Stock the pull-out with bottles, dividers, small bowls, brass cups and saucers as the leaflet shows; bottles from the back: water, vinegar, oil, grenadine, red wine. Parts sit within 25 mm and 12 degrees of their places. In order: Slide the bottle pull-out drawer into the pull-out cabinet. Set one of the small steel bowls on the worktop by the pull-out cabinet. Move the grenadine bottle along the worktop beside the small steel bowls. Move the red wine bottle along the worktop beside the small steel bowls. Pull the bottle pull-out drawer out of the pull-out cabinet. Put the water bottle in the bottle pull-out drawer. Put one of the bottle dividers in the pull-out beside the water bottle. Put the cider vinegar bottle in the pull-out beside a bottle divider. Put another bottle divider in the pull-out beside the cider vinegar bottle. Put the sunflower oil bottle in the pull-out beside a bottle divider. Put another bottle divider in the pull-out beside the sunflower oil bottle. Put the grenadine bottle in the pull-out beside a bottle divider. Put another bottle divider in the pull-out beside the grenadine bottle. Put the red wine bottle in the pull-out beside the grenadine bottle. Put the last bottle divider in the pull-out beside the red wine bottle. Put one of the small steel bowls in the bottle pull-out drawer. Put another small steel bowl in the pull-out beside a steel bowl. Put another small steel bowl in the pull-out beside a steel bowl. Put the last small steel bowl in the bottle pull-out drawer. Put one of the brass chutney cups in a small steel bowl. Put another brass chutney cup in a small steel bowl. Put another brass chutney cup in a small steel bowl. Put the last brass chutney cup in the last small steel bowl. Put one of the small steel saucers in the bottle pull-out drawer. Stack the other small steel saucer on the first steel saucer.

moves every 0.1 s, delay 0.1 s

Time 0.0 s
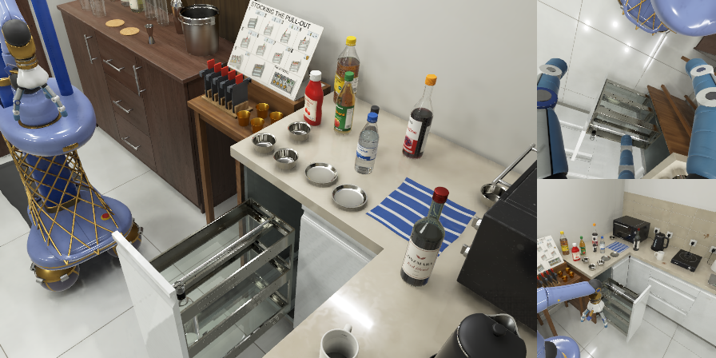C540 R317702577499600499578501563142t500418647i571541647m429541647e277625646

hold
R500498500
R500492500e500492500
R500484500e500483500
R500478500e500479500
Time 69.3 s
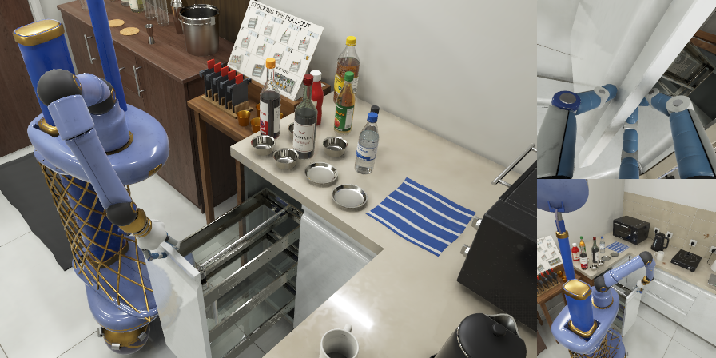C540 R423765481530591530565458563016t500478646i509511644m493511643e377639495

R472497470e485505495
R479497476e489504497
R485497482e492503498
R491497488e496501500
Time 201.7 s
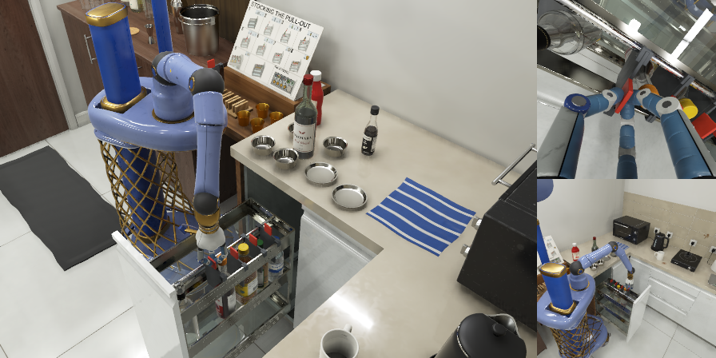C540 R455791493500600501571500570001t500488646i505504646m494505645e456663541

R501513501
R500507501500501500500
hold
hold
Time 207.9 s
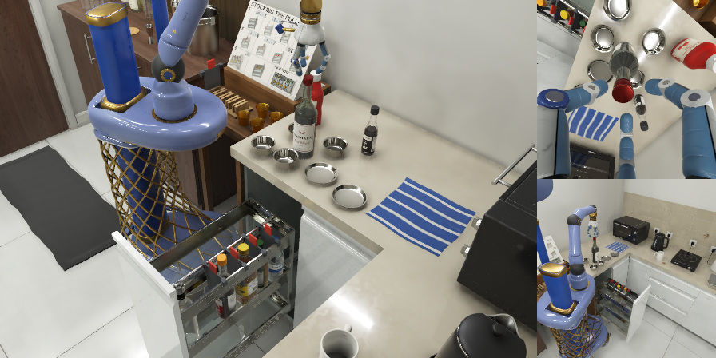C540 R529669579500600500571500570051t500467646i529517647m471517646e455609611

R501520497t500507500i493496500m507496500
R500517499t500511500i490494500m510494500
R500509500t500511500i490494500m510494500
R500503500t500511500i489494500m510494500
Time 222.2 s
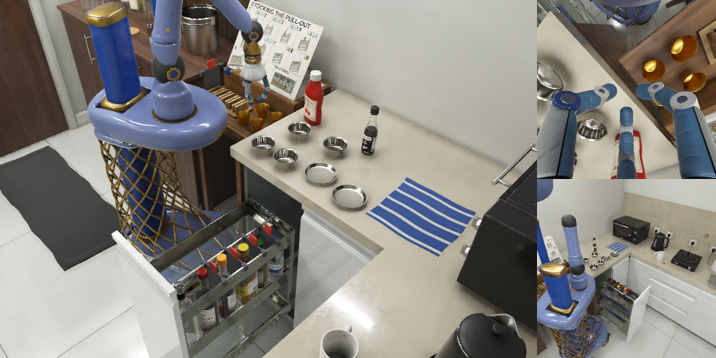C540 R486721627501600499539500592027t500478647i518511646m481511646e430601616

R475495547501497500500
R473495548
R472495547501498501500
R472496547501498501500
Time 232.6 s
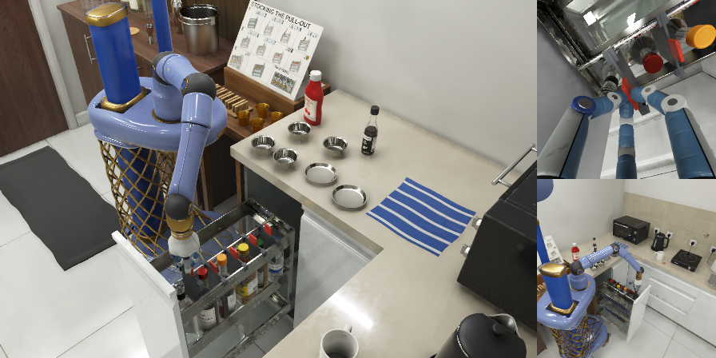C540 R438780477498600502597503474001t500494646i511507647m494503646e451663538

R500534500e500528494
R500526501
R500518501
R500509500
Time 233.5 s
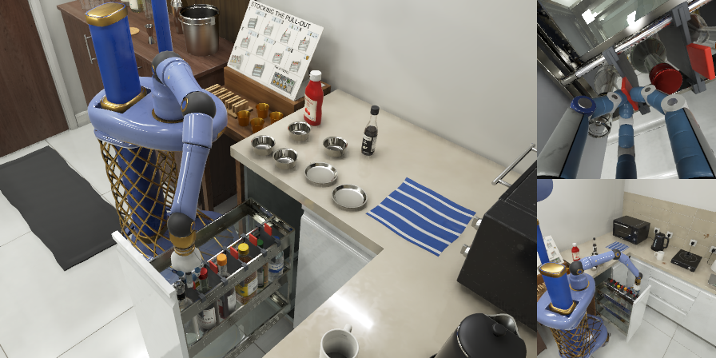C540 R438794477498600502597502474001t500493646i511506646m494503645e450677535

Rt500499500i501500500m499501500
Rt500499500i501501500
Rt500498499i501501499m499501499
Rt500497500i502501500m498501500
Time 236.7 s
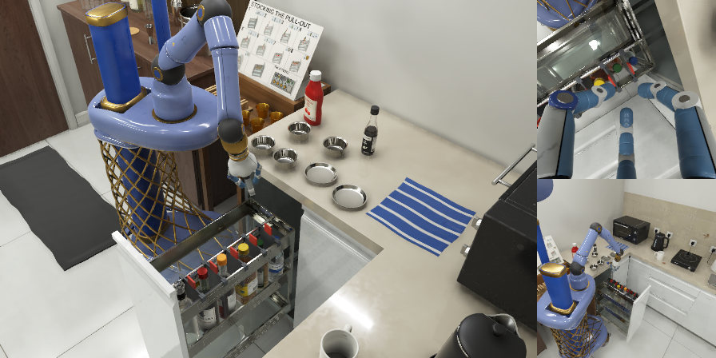C540 R486744535518596519595487473031t500476646i521512646m479512647e462624574

R529473538504500497500
R529474536504500497500
R526480532503500497500
R522487527503500497500
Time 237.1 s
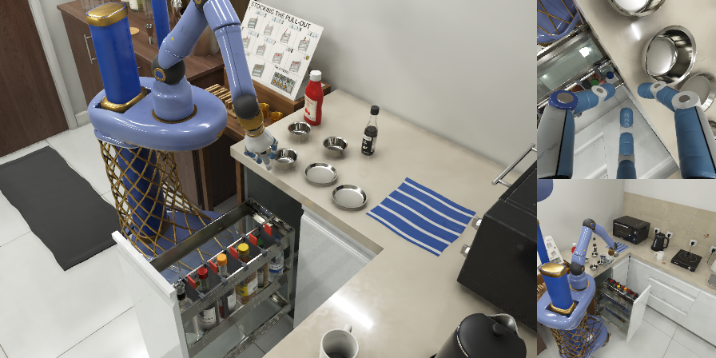C540 R499733551523595523595484472031t500476646i521512646m479512647e459616586

R515495518
R508500510501500499500
R503502505
hold
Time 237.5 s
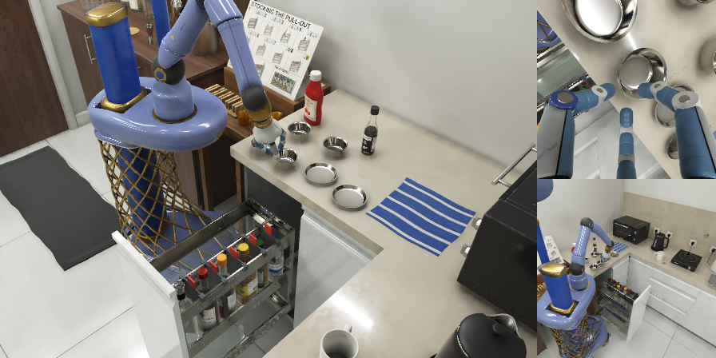C540 R505731558525594525594482471031t500476646i521512647m479512647e458614590

R500500500
hold
R500501500
R501504499
R502509499
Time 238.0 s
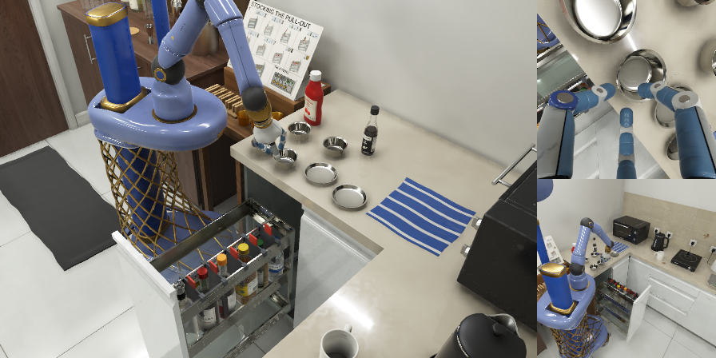C540 R505731558525593525594482471031t500476646i521512646m479512647e458614590

R502515498
R502520498t500502501i498499500m502499500
R502519499t500504501i496497500m504497500
R501515500t500504500m504497500
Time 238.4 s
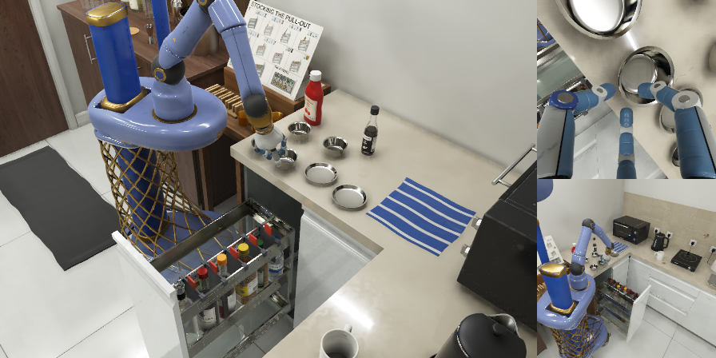C540 R506739558525593525594482472029t500477647i520512647m480511647e463619586

R499508500t500506500i496497500m505497500
Rt500506500i496498500m505498500
R500499500t500505500i496498500m505498500
Rt500506500i495498500m505497500
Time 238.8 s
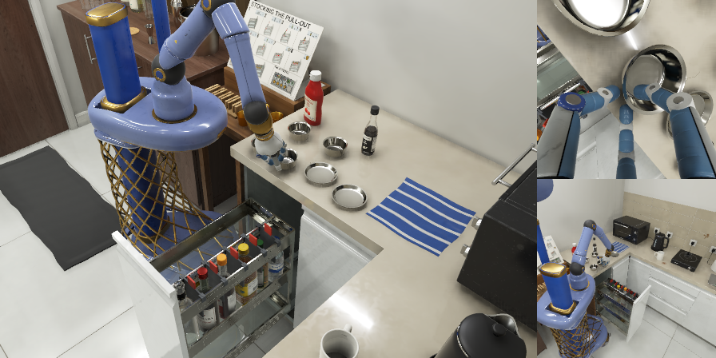C540 R506742557525593525594482471018t500483647i516509647m485508647e464620585

Rt500505500i495498500m505497500
Rt500505500i495497500m505497500
Rt500506500i495497500m505497500
Rt500506500i495497500m505497500
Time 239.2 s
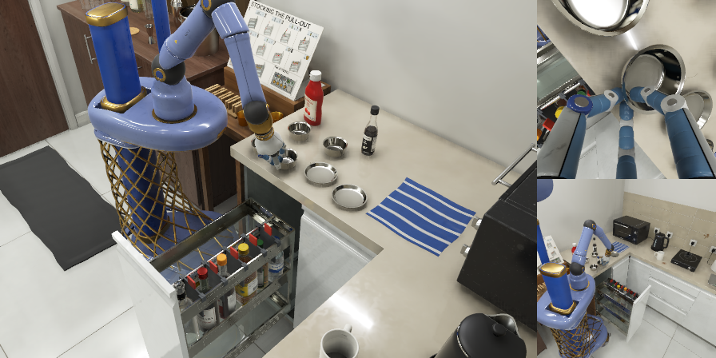C540 R506742557525593525594482471004t500491647i510506647m491505647e464620585

Rt500502499i497498498m503498498
R499497499t500505496i492495494m508496494
R496493497t500508494i487492491m512493491
R490488491t500509494m512494492
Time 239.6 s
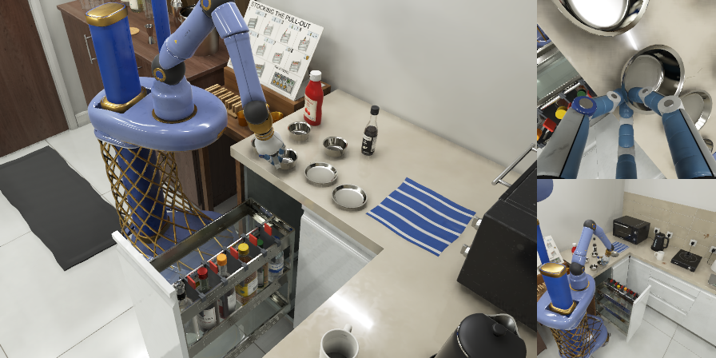C540 R506741557525593525594482471001t500492647i509506647m493504647e463620585

R483485486
R474487480t500508496m512494493e489494496
R467492477e490496492
R463500477e490499486
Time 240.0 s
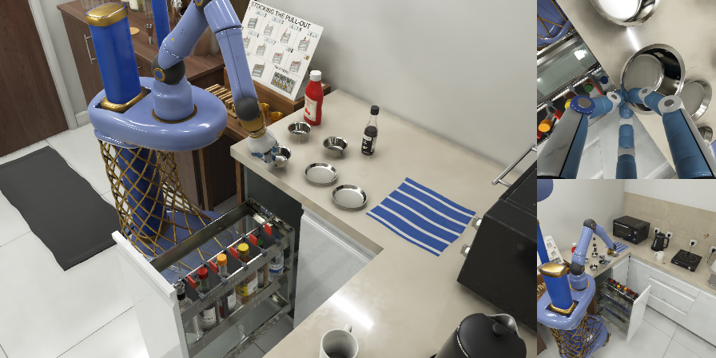C540 R498736551526593525594482471000t500493646i509505647m494503646e459617585

R460508477e492503482
R459516481
R461523486
R465529492
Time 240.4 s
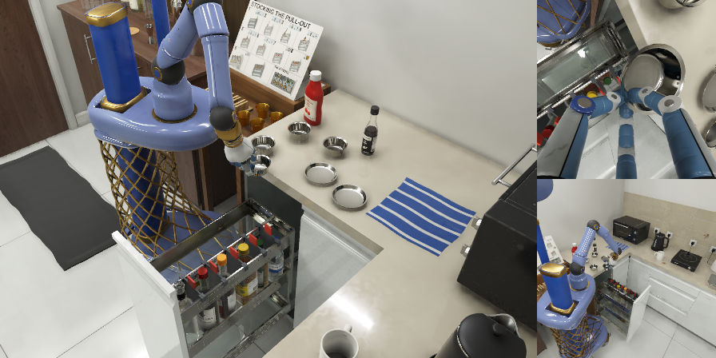C540 R479740542526593525594482471000t500493646i509505647m494503646e454619574

R469534498
R475539503
R480543507
R487545509e504528473
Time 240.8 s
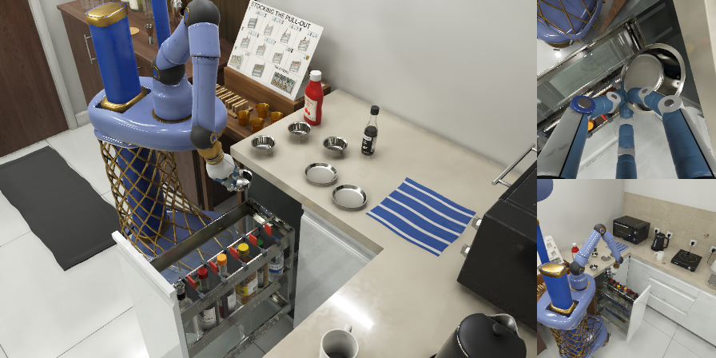C540 R467754541526593526594482471000t500493646i509505647m494503646e454625565

R494545511e506531474
R502546512e506533475
R507546511i487494492e506536476
R509543510
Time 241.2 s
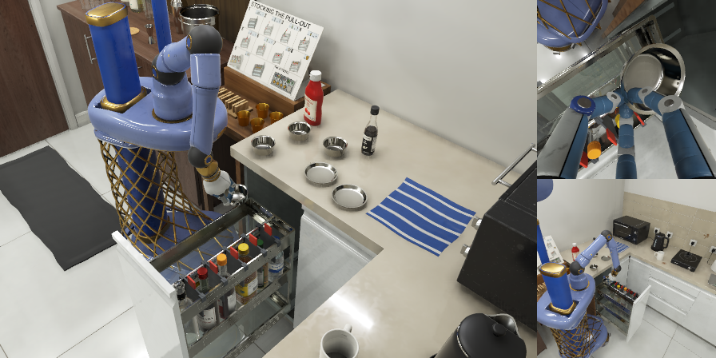C540 R465774546525593526594482472000t500493646i509505647m494503646e456639553

R509538510
R507529507
R505519505
R503509502
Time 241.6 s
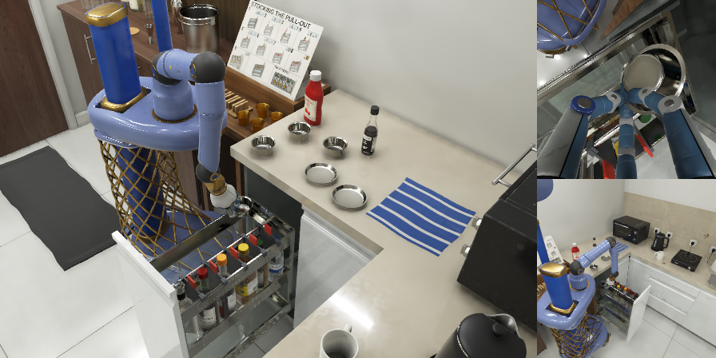C540 R468791550525593526594482472000t500493646i508505646m494503646e458653545

hold
R500499500
hold
R500500500
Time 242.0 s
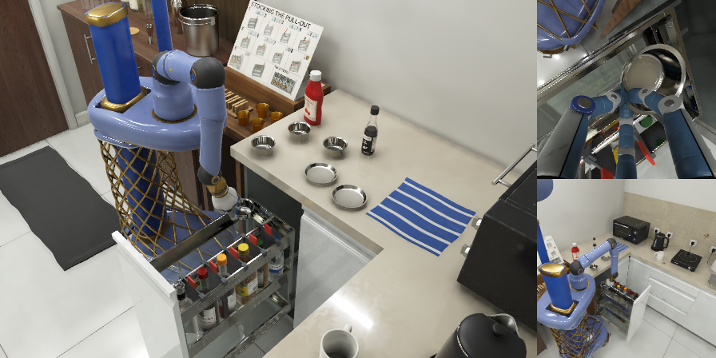C540 R469794550525593525594482472000t500493646i508505646m494503646e458655544

R501504501
R503510503
R505518504
R506524505
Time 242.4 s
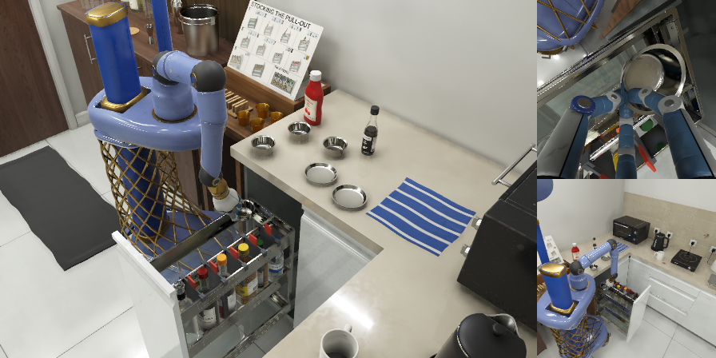C540 R470797551526593525594482472000t500493646i508505646m494503646e458657543

R507526506
R506524505
R505518504
R503513502
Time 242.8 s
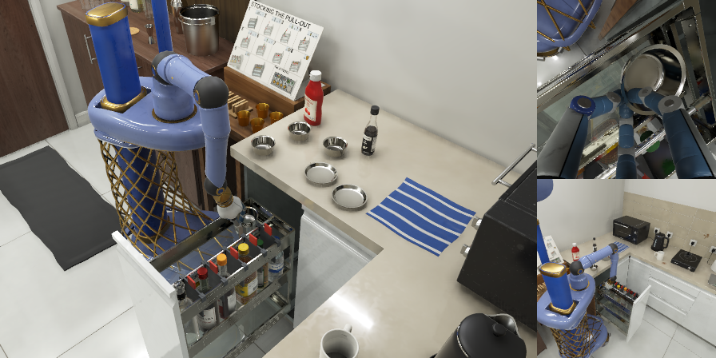C540 R473808553525593525594482472000t500493646i508505646m494503646e459668541

R501507501
Rt500504498i490496495m508496495
hold
hold
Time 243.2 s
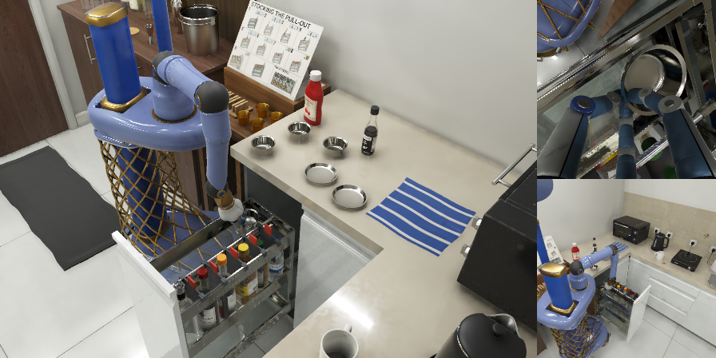C540 R473811554526593525594482472000t500493646i508505646m494503646e460671540

Rt500502499i495498498m504498498
Rt500501500i499500500m501500500
Rt500499500i501500500m499500500
Rt500498500i501501500m499501500
Rt500498499i501501499m498501499
Rt500497500i502501499m498501500
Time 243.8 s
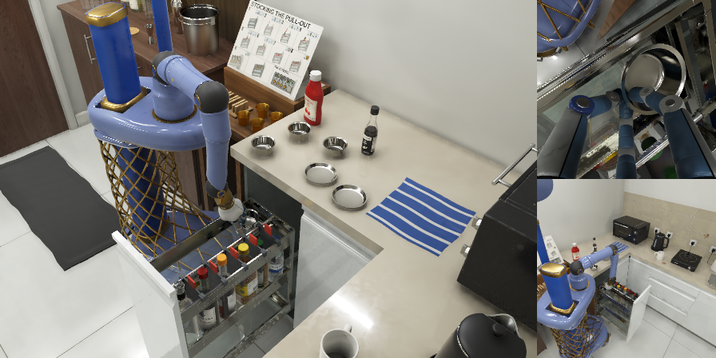C540 R473811554526593525594482472004t500491646i510506647m492504646e460671540

Rt500494500i505503499m494504500
R500499500t500494501
Ri503501500
Rt500498500
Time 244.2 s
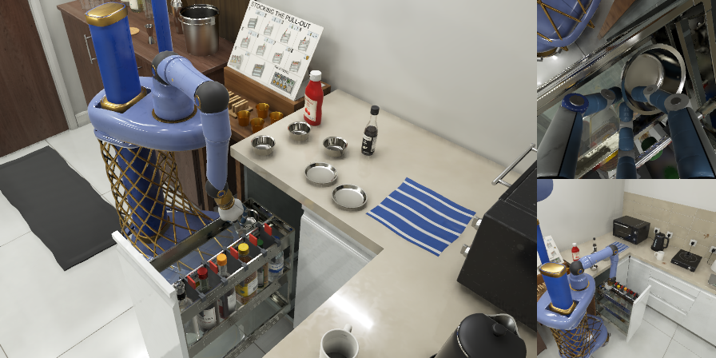C540 R473811554526593525594482472014t500485646i514509646m488507646e460671540

R500500500
hold
Rm499501500
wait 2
R500496499
R499490499
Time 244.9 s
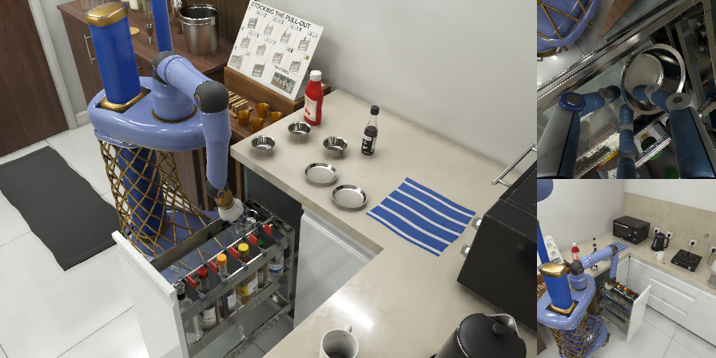C540 R473810554526593525594482472018t500483646i515509646m485509646e460671540

R497482498
R496474497t500496500i503502500m497502500
R496464495t500493500i506503500m494503500
R496457495e500460516
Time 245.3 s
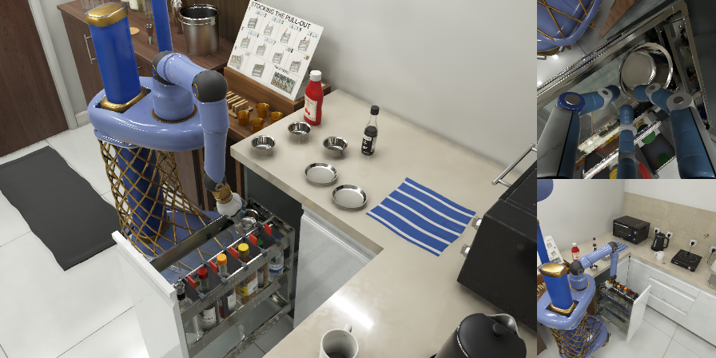C540 R472801552526593525594482472022t500481646i516509646m484510646e459663542

R495453495e500457520
R495451496e498457523
R498451499e498458527
R501452503e498459531
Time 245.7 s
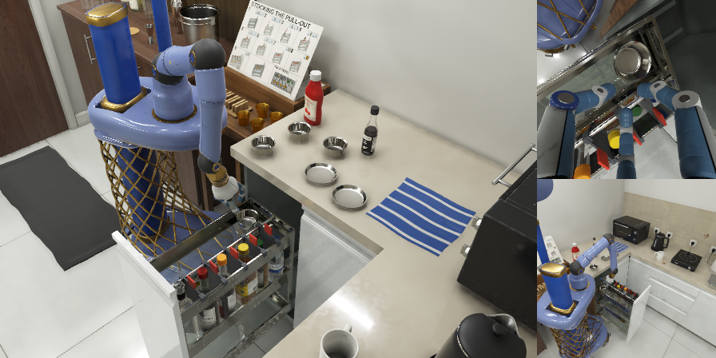C540 R470780550526593524594481471031t500476646i521511646m479512646e458644550

R504452508e497460535
R507452512e495461538
R510453516e492463540
R511454518e489466542
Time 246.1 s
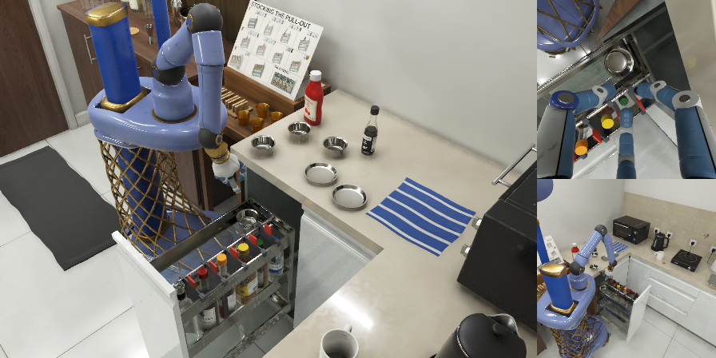C540 R472759554526594524594482471031t500476646i521512646m479512646e456626565

R513455520
R515457523
R517461526
R518467529
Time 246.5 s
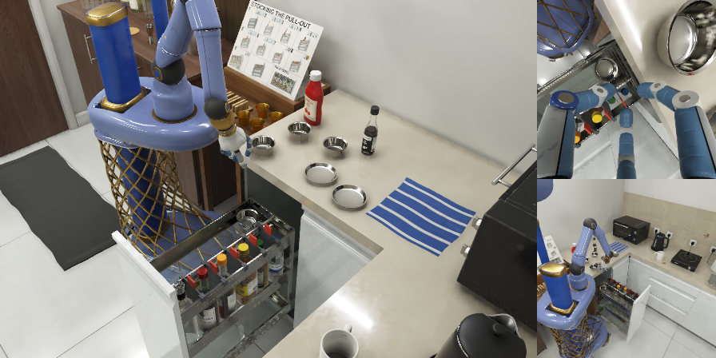C540 R479737565526594524594482471031t500476646i521512646m479512646e447609588

R517476527
R514485523
R510495516
R506501510
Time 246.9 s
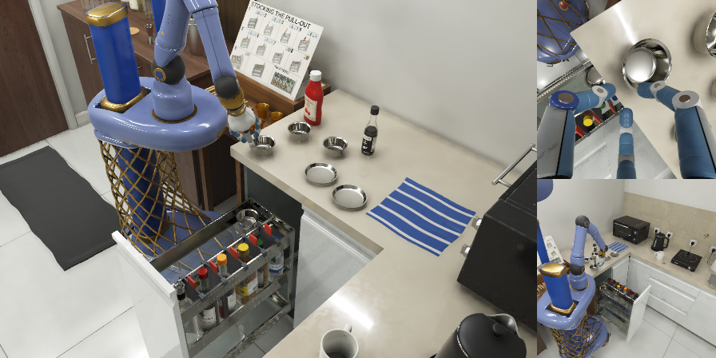C540 R485730574525594524594482471031t500476646i521512646m479512646e442605596

hold
hold
R500500500
hold
R500501500
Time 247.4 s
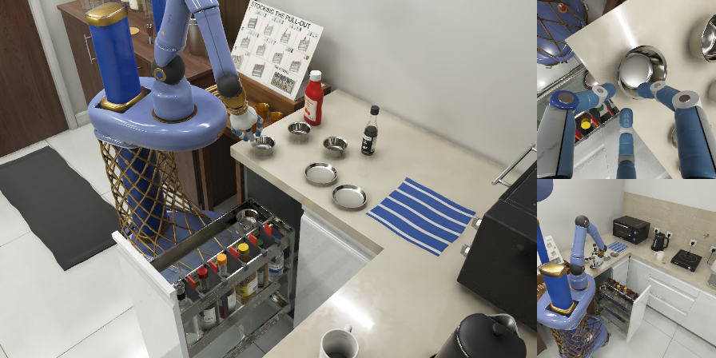C540 R486731576525593525594482471031t500476646i521512646m479512646e442605596

R501505501
R502510501
R502516501
R502520501t500502500i498500500m502499500
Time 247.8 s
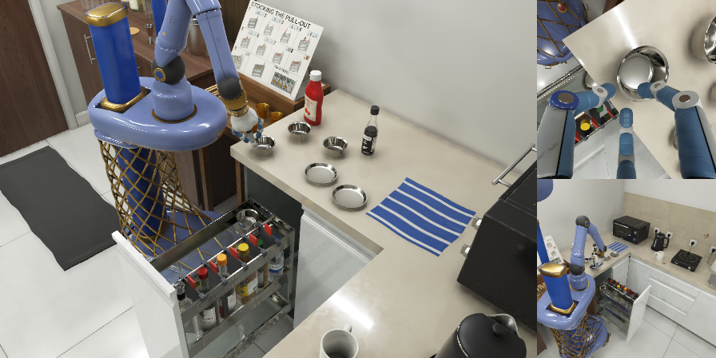C540 R486733576525593525594482471031t500476646i521512646m479512646e444606595

R501519501t500505500i496498500m504498500
R501514501
R500508500t500505500i496498500m504498500
Rt500505500i496498500m504498500
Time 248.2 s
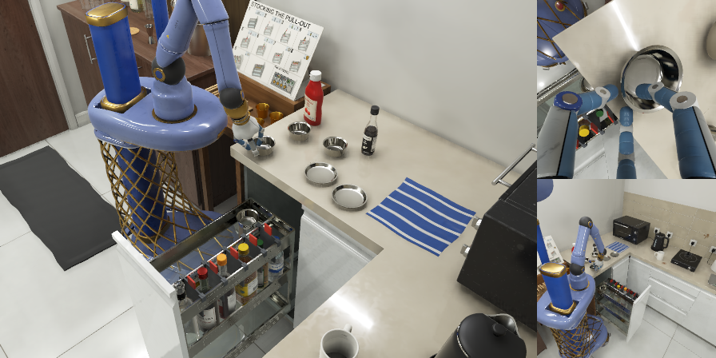C540 R487741577525593525594482472024t500480646i518510646m482510646e450610591

Rt500505500m504498500
Rt500505500i496498500m504498500
Rt500505500i496498500m504498500
Rt500505500i496498500m504498500
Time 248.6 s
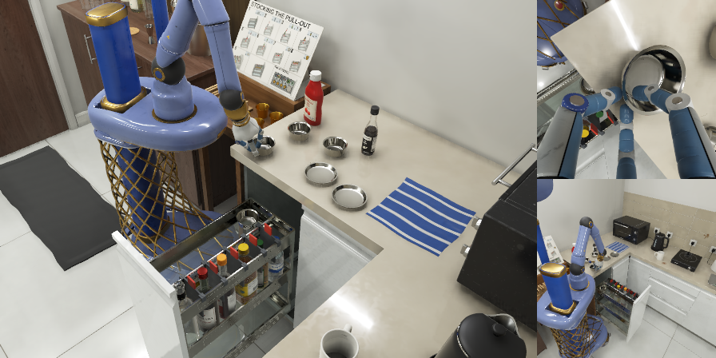C540 R487742577525593525594482472014t500487646i514508646m486508646e451610590

Rt500505500i496498500m504498500
Rt500505500i496497500m504497500
R500499500t500499500i500499500m504497500
R498497498m504497500
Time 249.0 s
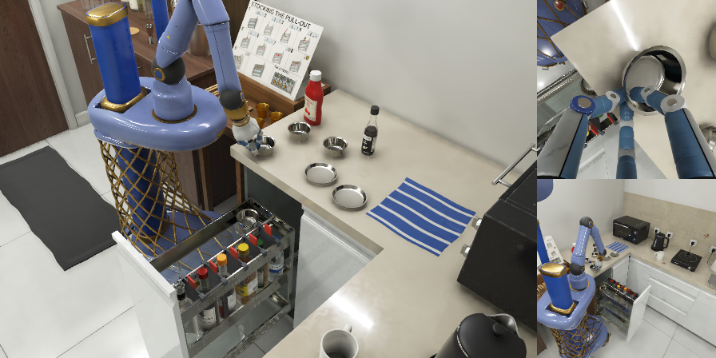C540 R487742577526593525594482472005t500492647i511507647m491505647e451610590

R496494494i500500499m505497499
R491490486t500506498i493496497m505498497
R485488477t500510496i488494494m508496494
R478490467t500512495i485492492m511494492
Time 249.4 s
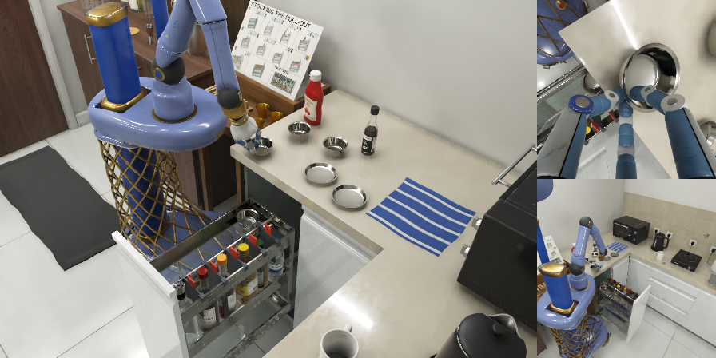C540 R485739574526593525594482472003t500491647i512506647m494503647e448609590

R473494460
R470502459t500510495e502508480
R470510460m511494493
R474521465
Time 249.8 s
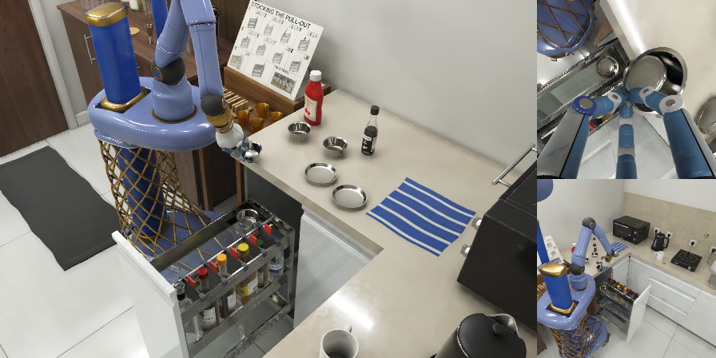C540 R473737558526593525594482471000t500494646i509506647m494503646e446610584

R477531471
R482540478
R485547483
R487550486
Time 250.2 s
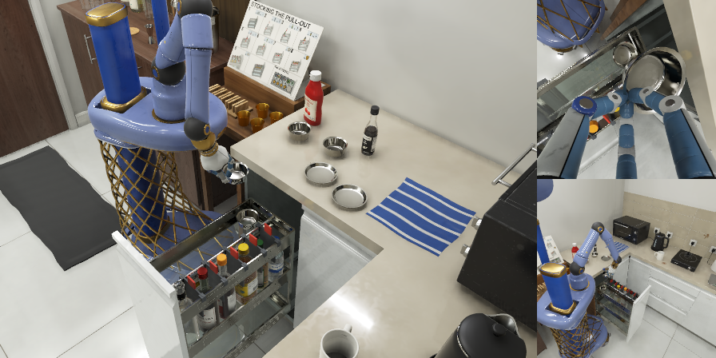C540 R463750545526593526594482472000t500494646i509506647m494504646e450620568

R487550486e504540461
R487551486e501542463
R489551487e496543466
R490547489e494541472
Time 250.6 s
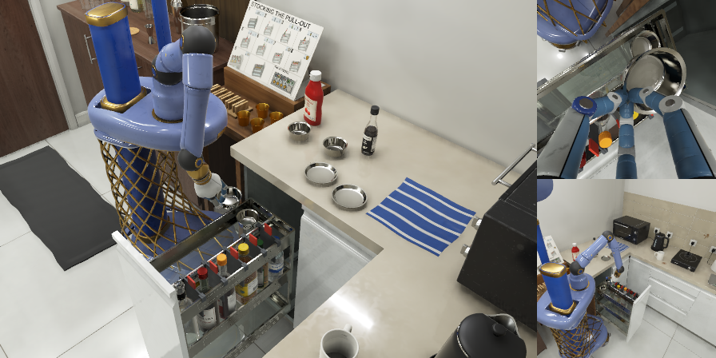C540 R457772539525593526594482472000t500494646i509506647m494504646e451638550

R492542491e494538477
R496532495e495529484
R499522498e496520490
R500511499e499510496
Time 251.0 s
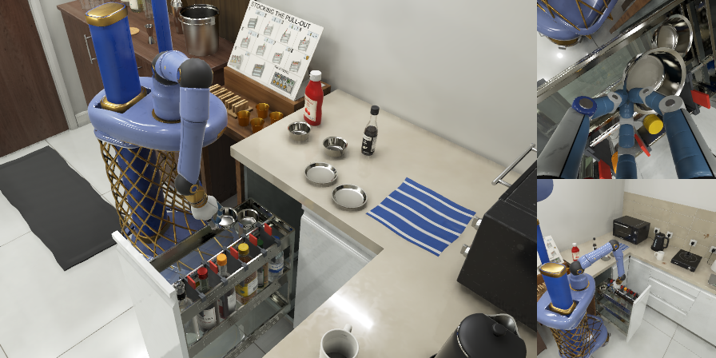C540 R454791535525593526594482472000t500494646i509506647m494504646e449655539

hold
hold
hold
R501504501
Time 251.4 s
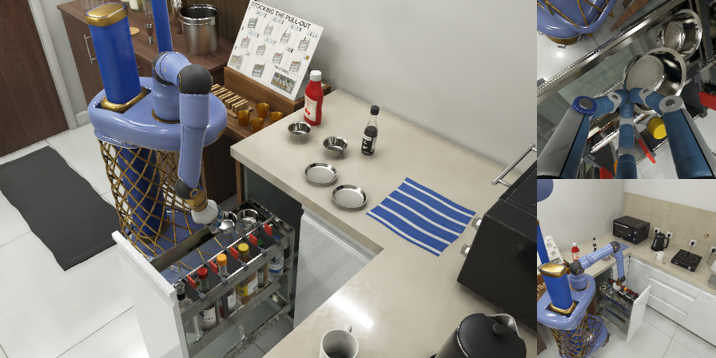C540 R454794534525593525594482472000t500494646i509506647m494504646e449658538

R502510502
R504518504
R506523505
R506525505
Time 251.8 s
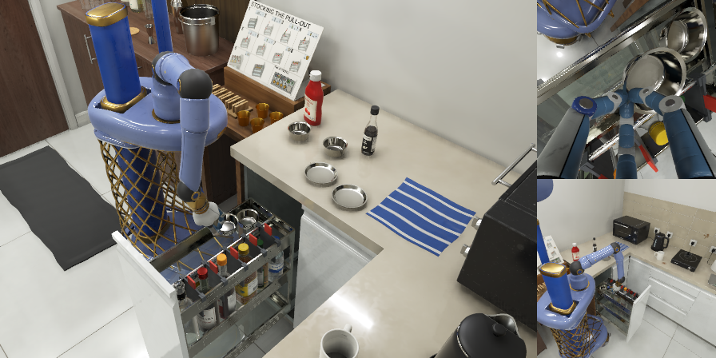C540 R455798535525593525594482472000t500494646i509506647m494504646e449661537

R505523505
R504518504
R502513503
R502506501
